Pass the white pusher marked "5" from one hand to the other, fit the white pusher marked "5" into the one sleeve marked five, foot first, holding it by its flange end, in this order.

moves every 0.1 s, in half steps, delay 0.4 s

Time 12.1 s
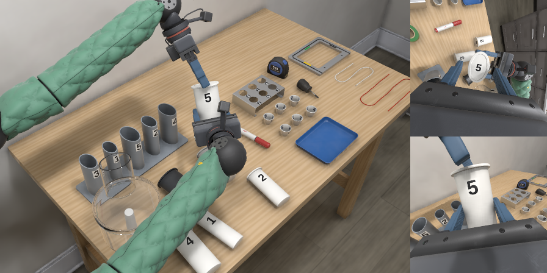C545 R501694468483522596598491520062e432691315 L499678472545582464513454412070e380657410

hold
L498496499500500500460
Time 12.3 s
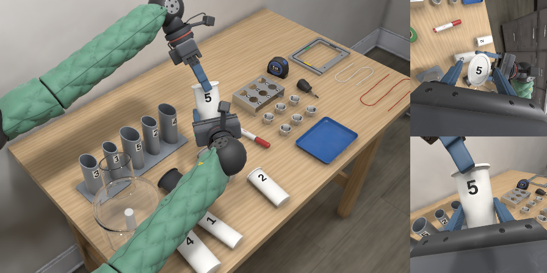C545 R501694468482522596598491520062e432691315 L500680472545582464513454412070e380657409

L498496499500500500460
L496496498500500500460
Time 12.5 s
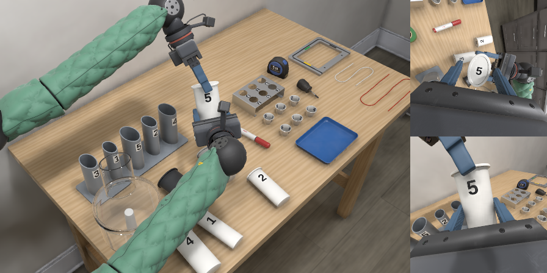C545 R501694468482522596598491520062e432691315 L500680472545582464513454412070e380657409

L496498500500500500460
L496498500500500500490
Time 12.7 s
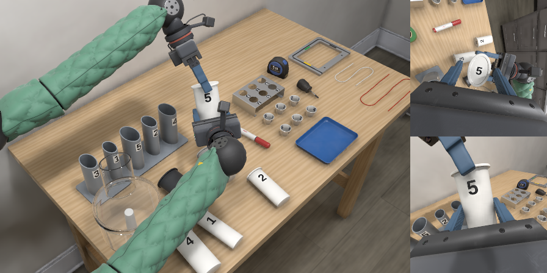C545 R501694468482522596598491520062e432691315 L500680472545582464513454412070e380657409

L496496500500500500490
L496496498500500500490
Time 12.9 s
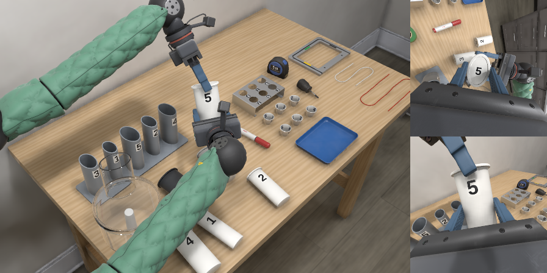C545 R501694468482522596598491520063e432691315 L500680472545582464513454412047e380657409

hold
hold
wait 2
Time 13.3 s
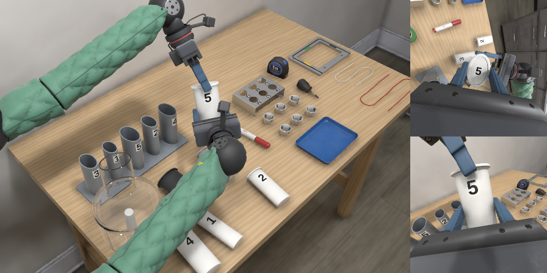C545 R501694468482522596598491520062e432691315 L500680472545582464513454412047e380657409

R498496499500500500527
hold
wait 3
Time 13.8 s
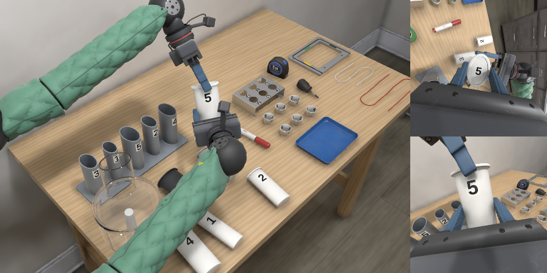C545 R501694468482522596598491520062e432691315 L500680472545582464513454412047e380657409

hold
R498492484
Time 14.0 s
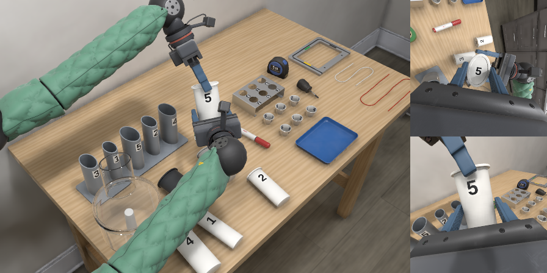C545 R501694468482522596598491520081e432691315 L500680472545582464513454412047e380657409

R504486458
R510482432e505510465
R513478418
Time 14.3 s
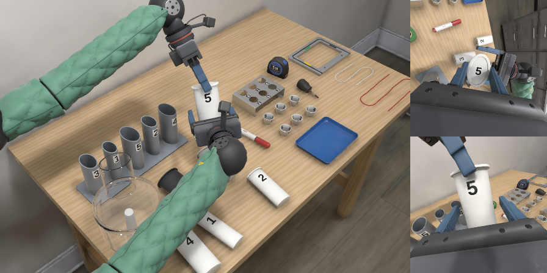C545 R502694468482522596598491520089e432691315 L500680472544582464513454412047e380657409

R508480427 L499488493501504498500
R506484452 L504476482505510498500
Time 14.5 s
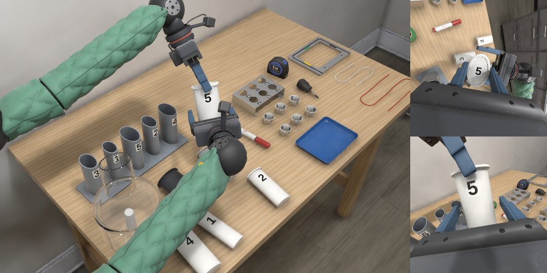C545 R502694465482522596598491520089e432692311 L500680472544582464513454412047e380657409

R501492478 L504456471509516500500
L498438460513524499500e510480511
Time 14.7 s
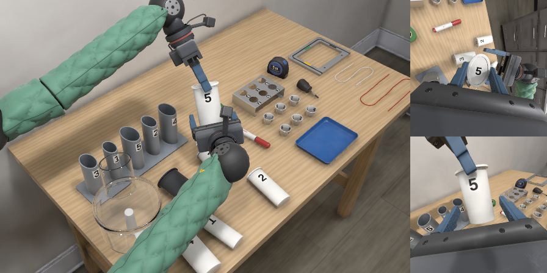C545 R503692457483522596598491520089e432695305 L500680472544582464513454412047e380657409

L477442463514528498500
R496496500 L449464482516530498500
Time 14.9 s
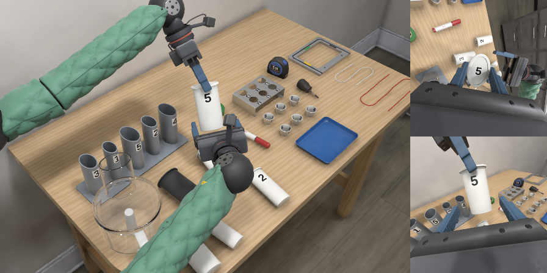C545 R504690451483522596598491520089e432695302 L500680471544582463512454412047e380657409

L430490499514530498500
L425504510516532498500
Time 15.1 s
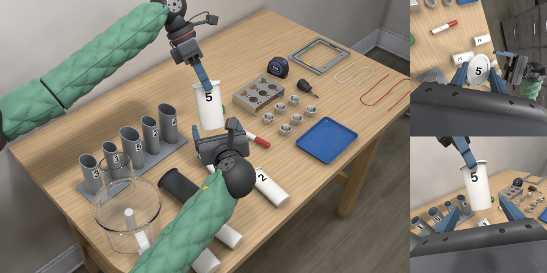C545 R505690449482522596598491520089e432696300 L501675468543583464507457410047e381656408

L426516513516532498500
L427520516516532498500
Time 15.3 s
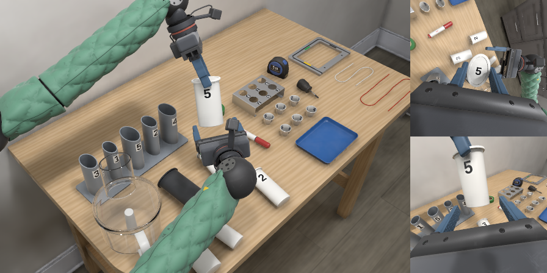C545 R505690449482522596598491520089e432696300 L500669464539585465498463407047e380657409

L426524513516530498500
R498496499 L427524511515530500500
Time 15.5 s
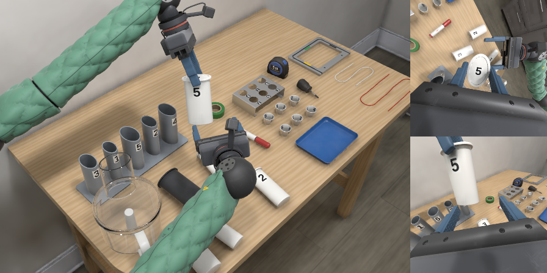C545 R505690449482522596598491520089e432696300 L493668464536587466487468406047e376661410

L426526509515530500500
L425526506516530498500e439522530
